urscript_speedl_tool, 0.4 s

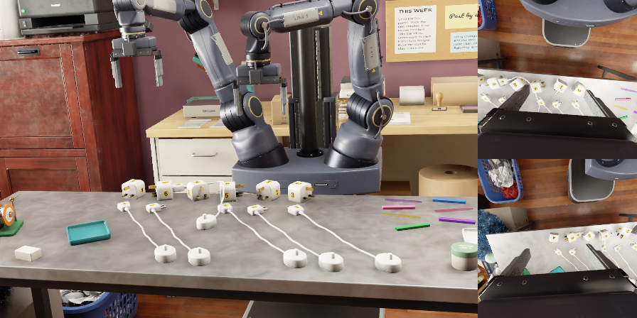R -290 215 1680, 0 100 0, 97 0 -24, 110. L 39 302 1607, 0 100 0, 97 0 -24, 110. Camera 526, -2 26 97, 100 7 0

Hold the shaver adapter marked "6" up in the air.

speedl(in_tool([-0.008, 0.003, 0.020, -0.03, -0.03, -0.16]), a=5) # right
rq_move(0) # right
speedl(in_tool([-0.009, -0.023, 0.003, 0.05, -0.04, 0.15]), a=5) # left
rq_move(0) # left
